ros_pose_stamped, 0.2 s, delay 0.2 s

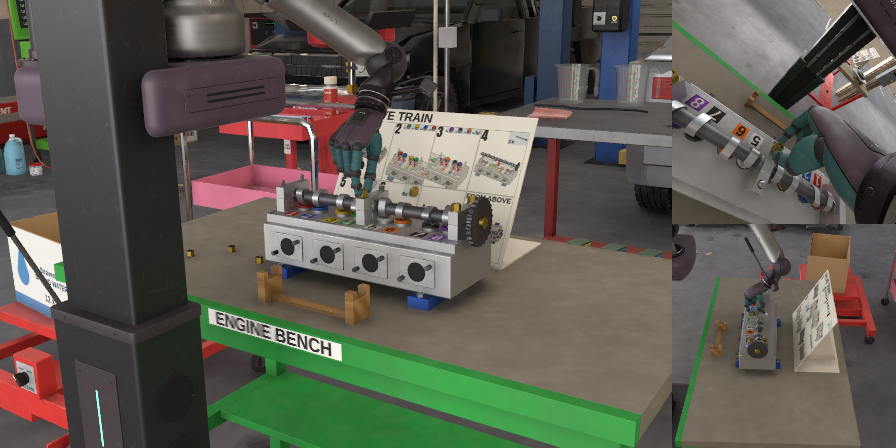R 407 -37 177, 0 0 -100, -100 -4 0, 6, tips 16 32 124, 16 62 126, 7 45 63, -10 43 56, -22 42 51. Base. Camera -735 -825 499, 77 57 -27, 59 -81 -3
pose: {position: {x: 0.4074, y: -0.0374, z: 0.1769}, orientation: {x: 0.722, y: -0.692, z: 0.001, w: 0.001}}
gripper: {position: 0.0062}
thumb: {thumb_x: 0.0157, thumb_y: 0.0322, thumb_z: 0.1242}
index: {index_x: 0.0156, index_y: 0.0621, index_z: 0.1258}
middle: {middle_x: 0.0067, middle_y: 0.0445, middle_z: 0.0627}
ring: {ring_x: -0.0103, ring_y: 0.0430, ring_z: 0.0562}
little: {little_x: -0.0219, little_y: 0.0416, little_z: 0.0508}
base: {forward: 0.0000, left: 0.0000, turn_left: 0.000}

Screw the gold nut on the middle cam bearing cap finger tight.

pose: {position: {x: 0.4067, y: -0.0377, z: 0.1794}, orientation: {x: 0.958, y: -0.288, z: -0.001, w: 0.000}}
gripper: {position: 0.0129}
thumb: {thumb_x: 0.0147, thumb_y: 0.0275, thumb_z: 0.1243}
index: {index_x: 0.0150, index_y: 0.0669, index_z: 0.1249}
middle: {middle_x: 0.0067, middle_y: 0.0437, middle_z: 0.0692}
ring: {ring_x: -0.0102, ring_y: 0.0393, ring_z: 0.0627}
little: {little_x: -0.0210, little_y: 0.0395, little_z: 0.0560}
